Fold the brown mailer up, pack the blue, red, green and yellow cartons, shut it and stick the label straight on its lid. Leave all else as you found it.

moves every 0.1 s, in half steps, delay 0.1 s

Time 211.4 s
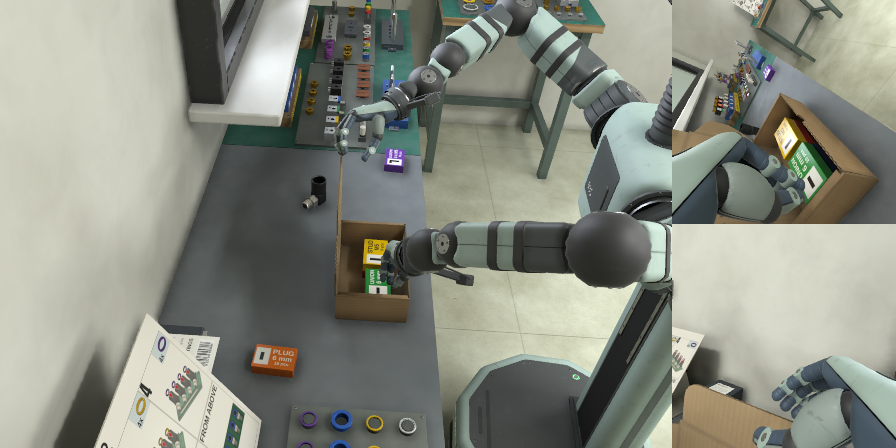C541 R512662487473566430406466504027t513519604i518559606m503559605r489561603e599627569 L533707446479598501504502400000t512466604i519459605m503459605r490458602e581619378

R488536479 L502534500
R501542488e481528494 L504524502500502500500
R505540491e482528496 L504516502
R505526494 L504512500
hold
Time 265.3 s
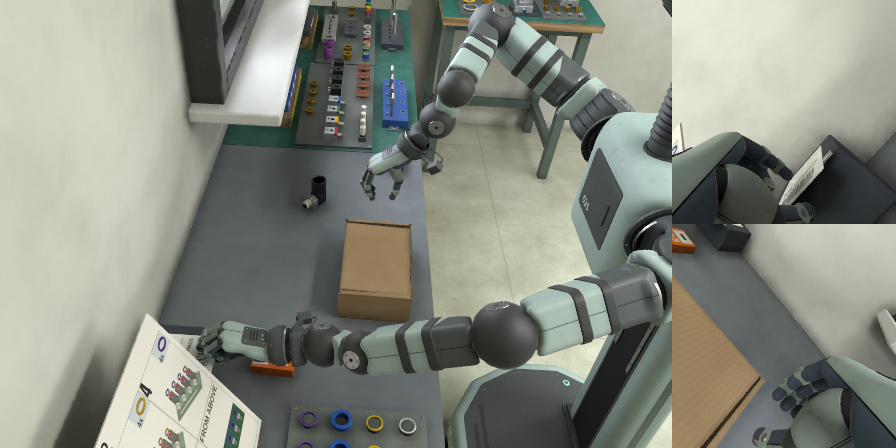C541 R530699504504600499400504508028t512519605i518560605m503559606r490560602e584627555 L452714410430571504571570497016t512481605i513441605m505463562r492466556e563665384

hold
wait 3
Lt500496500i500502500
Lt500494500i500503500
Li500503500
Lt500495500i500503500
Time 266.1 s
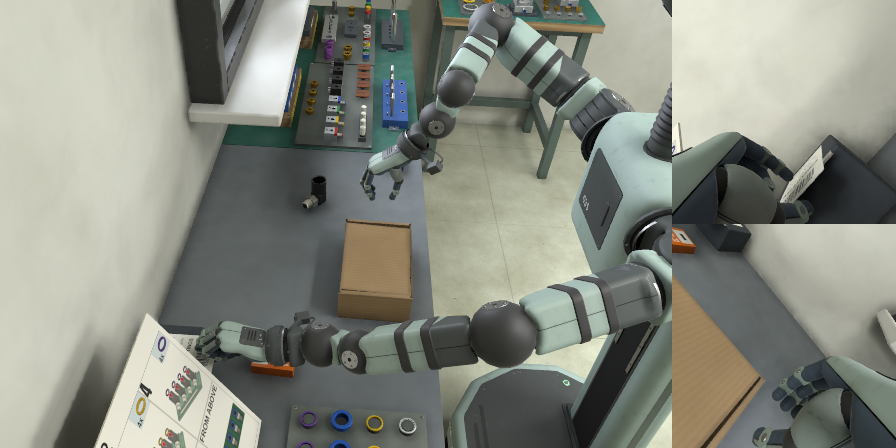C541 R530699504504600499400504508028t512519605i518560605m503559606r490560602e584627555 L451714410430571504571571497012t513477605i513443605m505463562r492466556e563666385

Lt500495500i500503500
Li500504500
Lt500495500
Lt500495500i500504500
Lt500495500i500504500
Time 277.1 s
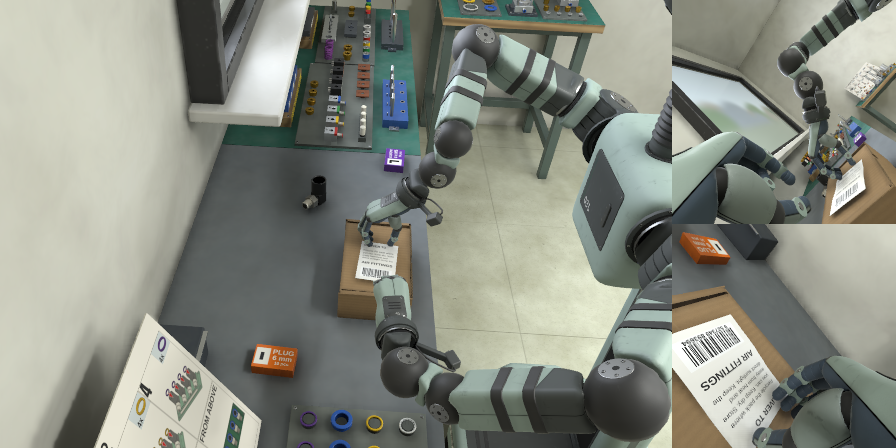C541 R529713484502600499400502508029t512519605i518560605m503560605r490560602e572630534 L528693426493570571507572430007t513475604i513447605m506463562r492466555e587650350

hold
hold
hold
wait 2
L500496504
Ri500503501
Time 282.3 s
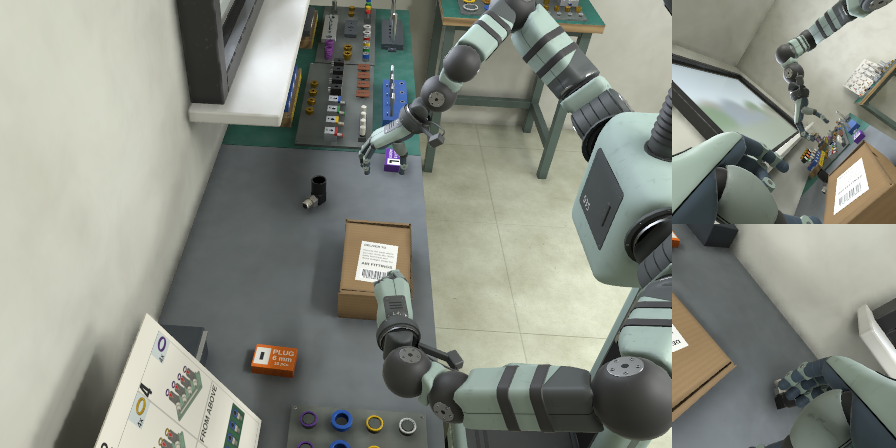C541 R531691515504600500400504507060t512503604i518575605m503575606r489576602e594620561 L528693426493571571507571430033t513492604i513430605m506463562r492466555e589648349

hold
hold
L504498500
hold
hold
R498510464t500503500i500498500m500498500r500499500
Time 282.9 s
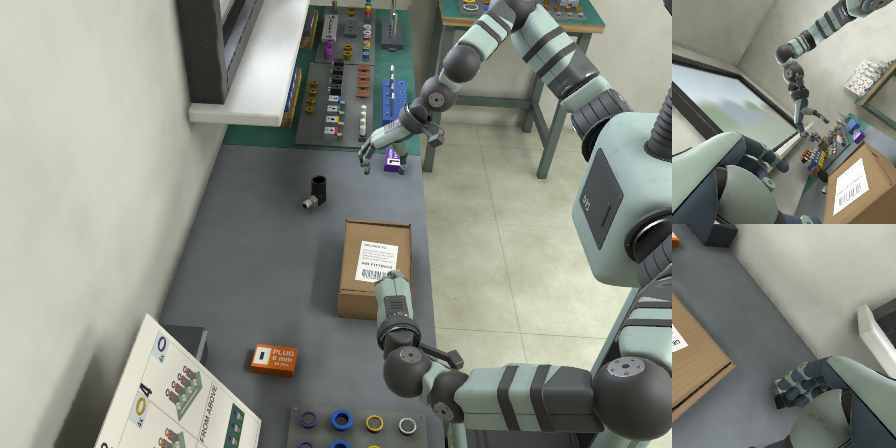C541 R531691515504600500400504507060t512503604i518575605m503575606r489576602e594620561 L528693426493571571507571430033t513492604i513430605m506463562r492466555e589648349

R497520425t500507500i500495500m500495500r500495500
R495526405t500510500i500491500m500491500r500492500
R495526405t500512500i500489500m500489500r500489500
R497526407t500511500i500489500m500489500r500489500e449508420
R496524409498500502500t501509499i500495499m500497499r500494500
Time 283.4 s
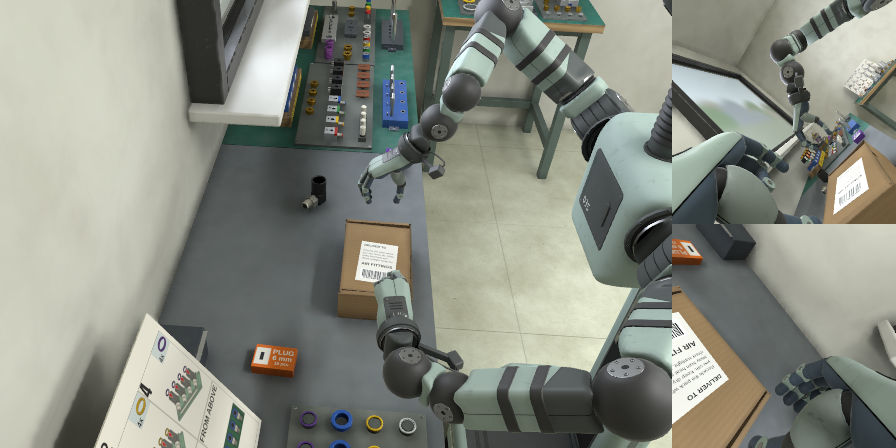C541 R529697495504600501400504508039t513513604i518565605m503565606r489566602e584618546 L528693425493571571507571430033t513492604i513430605m506463562r492466555e589648349

R496524409t500498500i500499500m500499500r500499500
R496526411t500499500i500498500m500498500r500498500
R497530419t500500501i500499500m500499500
R496532429t501518496i500491498m500495498
R498536447498500500500t500501500i500499500m500498500
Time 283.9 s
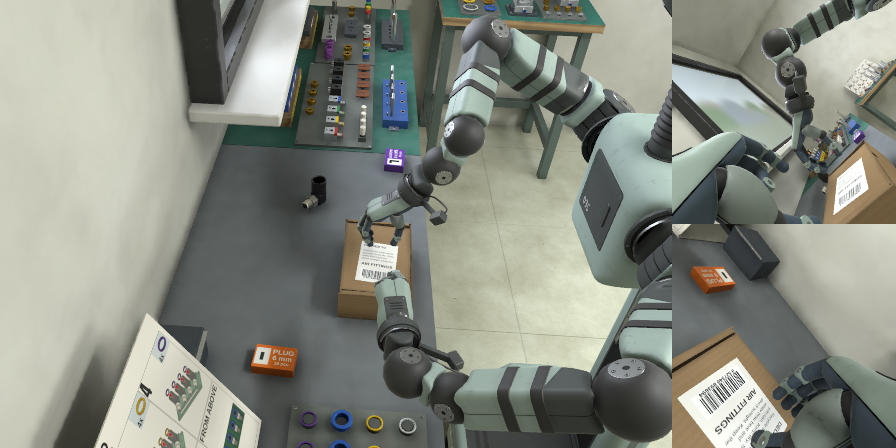C541 R527704471503600500400503508031t513517604i518560605m503561605r489561602e574621523 L528693425493571571507571430033t513492604i513430605m506463562r492466555e589648349

R500538466t500503499i500499500m500499500
R500532482t499493502i500503501
R501524492
R502514498t500497501
hold
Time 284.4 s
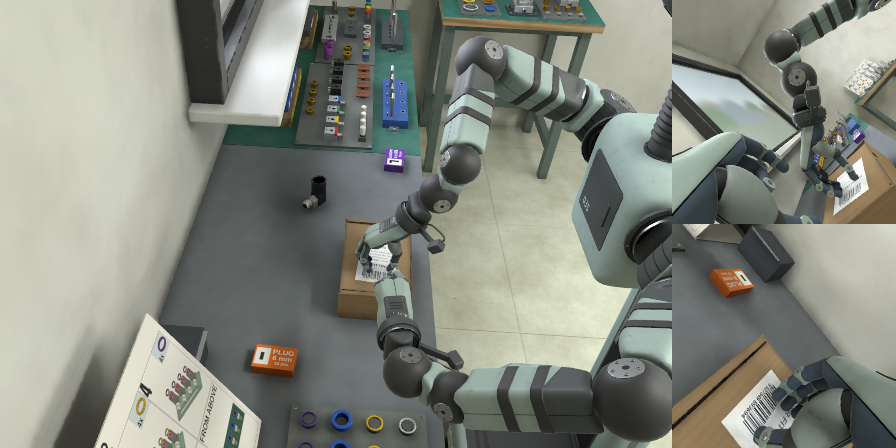C541 R527713464503600500400503508027t512519605i518559605m503560605r490560602e571627513 L528693426493571571507571430033t513492604i513430605m506463562r492466555e589648349

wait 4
R502498504
hold
hold
hold
R502500500
R502502500
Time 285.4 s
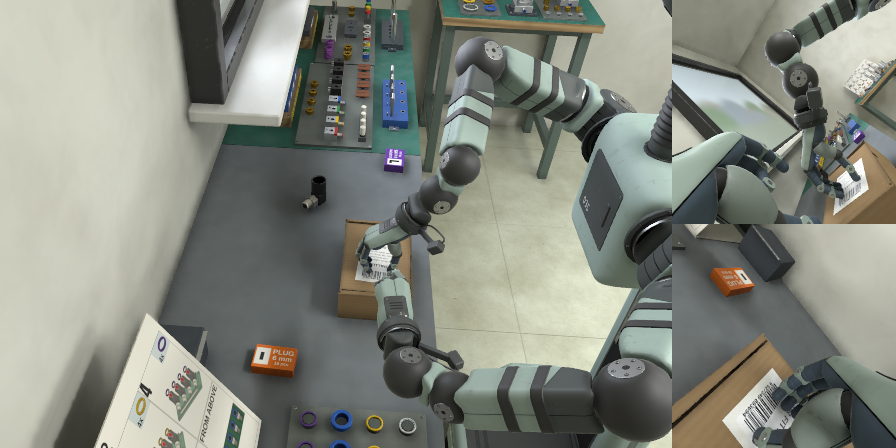C541 R527713464503600500400503508028t513519605i518559605m503560605r490560602e571627513 L528693426493571571507571430033t513492604i513430605m506463562r492466555e589648349

R502506502
R504506502
R504508498
R503506490
R502506482i500501501
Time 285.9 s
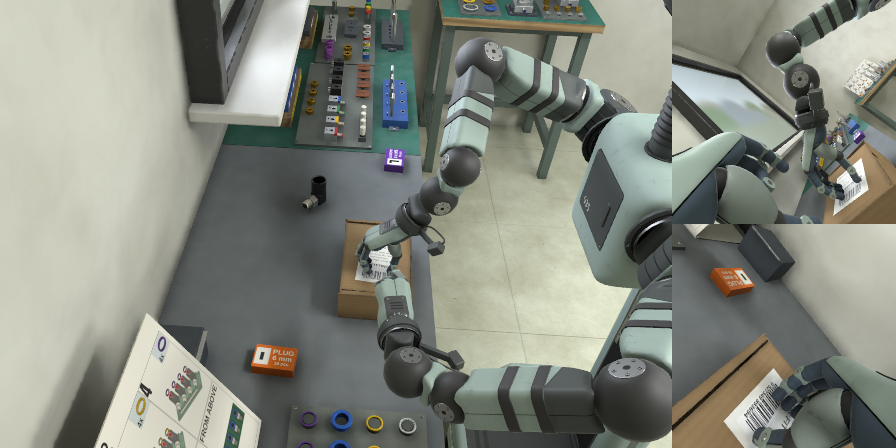C541 R527713464503600500400503508027t513519605i518559605m503559605r490560602e570628513 L528693426493571571507571430033t513492604i513430605m506463562r492466555e589648349

R501506476m500501501
R504506480500500502500
R505508491501500508500i501502501
R506508497501498512500i501502501
R506506499500498514500m501501501
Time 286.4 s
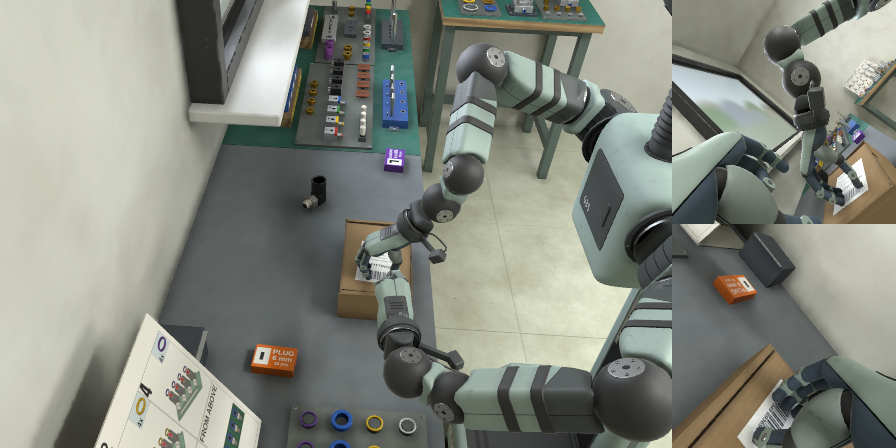C541 R526713460499600500400499508027t513519605i517558605m503559605r490560602e571628508 L528693426493571571507571430033t513492604i513430605m506463562r492466555e589648349

R507506507501500512500i501502500
R506506519501500506500i500500499
R503506523m500499499
hold
Rt496498500
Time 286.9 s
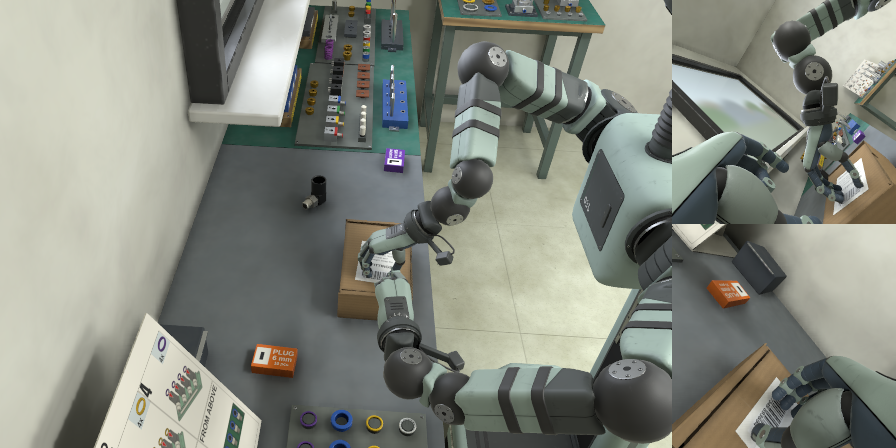C541 R527713462491600500401491508027t516520604i518560605m504560606r490560602e571627509 L528693425493570571507571430033t513492604i513430605m506463562r492466555e589648349

R503506506
Rt495498500
R501486506t495494500i500503500m500504500r500503500
R502464514500500496500t495489500i500507500m500508500r500507500
R505448531500500496500t499488500i500510500m500511500r500510500
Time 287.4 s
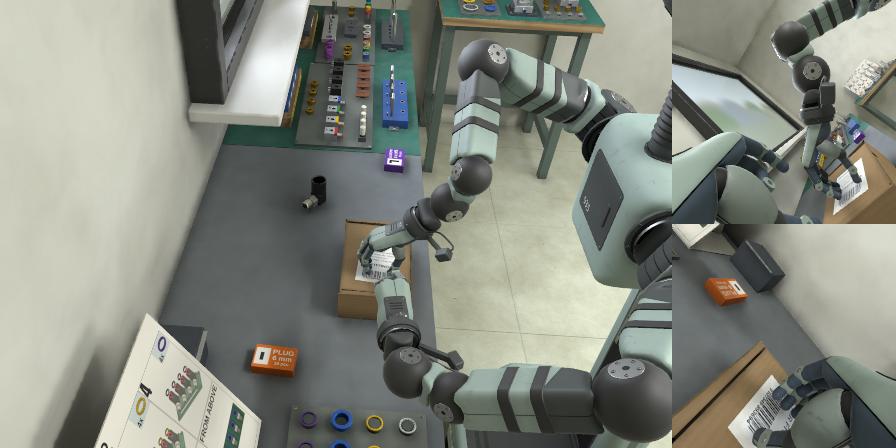C541 R526711463492600501401492508032t512517604i518561605m504561605r489562602e571627509 L528693425493571571507571430033t513492604i513430605m506463562r492466555e589648349

R508446551500500496500t501489500i500511500m500511500r500511500
R508452573501500494500t502492500i500510500m500509500r500510500
R508464591499500494500
R508472602499500494500e528490604
R508474606e534498603
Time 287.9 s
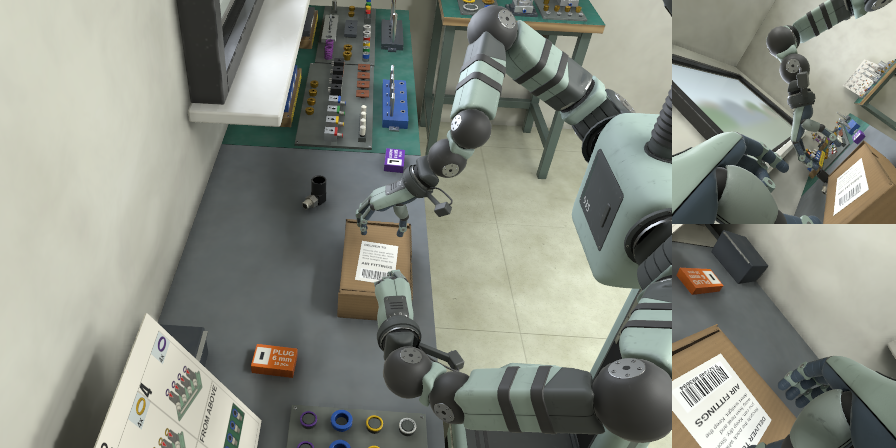C541 R528700480497600500400497508058t512504604i518575605m504575605r489576602e577618526 L528693425493571571507571430033t513492604i513430605m506463562r492466555e589648349

R508472606500500496500e543500598
R508472604501500494500e550502592
R508472602501500494500e552506587
R508472604501500494500e557512583
R509480582
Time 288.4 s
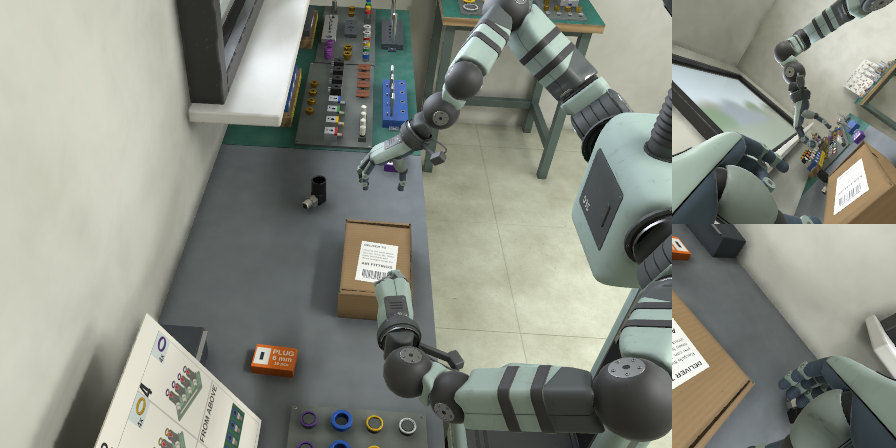C541 R530693508502600500400502507059t512503604i518576605m504575605r489576602e589618553 L528693426493571571507571430033t513492604i513430605m506463562r492466555e589648349

R505490541
hold
hold
hold
hold
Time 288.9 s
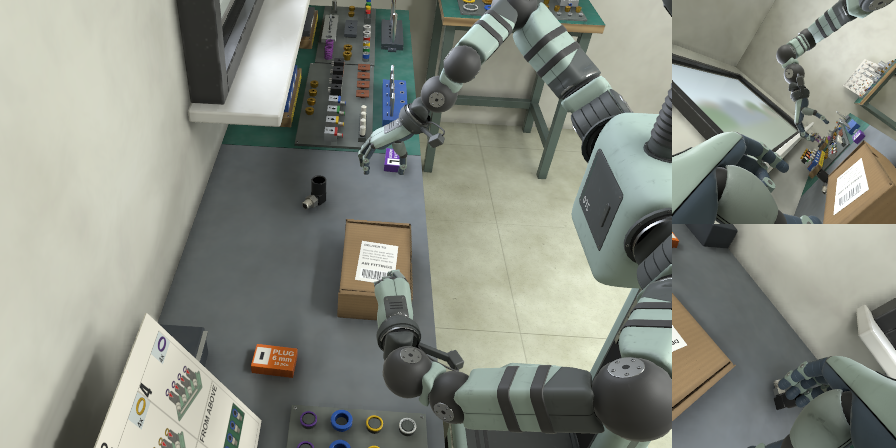C541 R531691515503600500400503507059t512503604i518576605m504575605r489576602e595619561 L528693425493571571507571430033t513492604i513430605m506463562r492466555e589649349

L504498502
hold
hold
hold
hold
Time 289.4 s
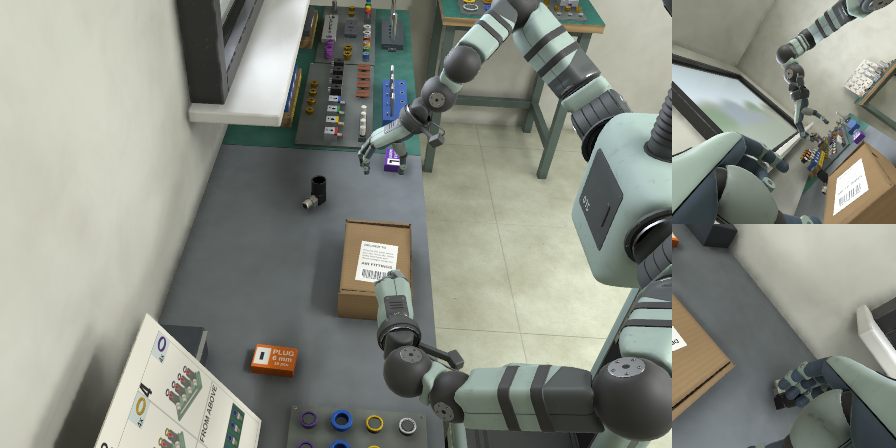C541 R531691515503600500400503507059t512503604i518576605m504575605r489576602e595619561 L528693426493571571507571430033t513492604i513430605m506463562r492466555e589648349

hold
hold
hold
hold
hold
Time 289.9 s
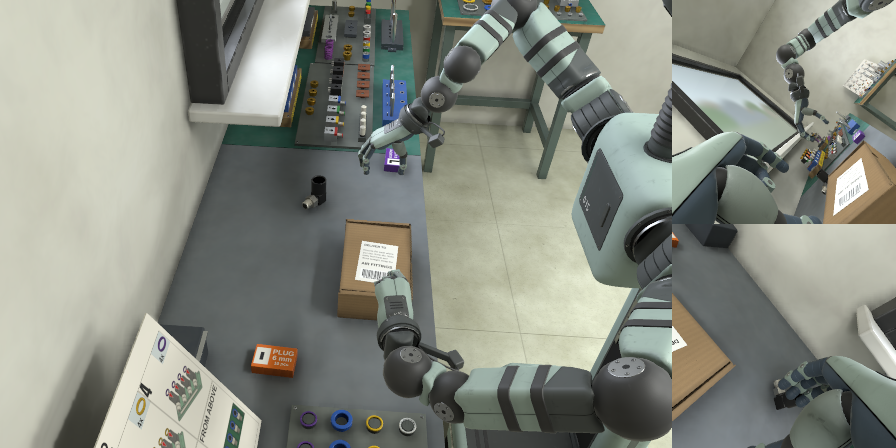C541 R531691515503600500400503507059t512503604i518576605m504575605r489576602e595619561 L528693426493571571507571430033t513492604i513430605m506463562r492466555e589648349

done
